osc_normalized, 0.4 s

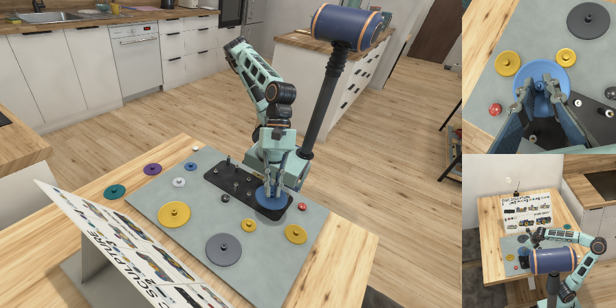R 424 155 866, 44 30 -85, 56 -83 0, 15. Base. Camera 931 282 1372, -69 -38 -61, -54 84 9

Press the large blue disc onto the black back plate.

[-0.165, -0.067, -0.003, 0.000, 0.000, 0.000, 1.00, 0.000, 0.000, 0.000]
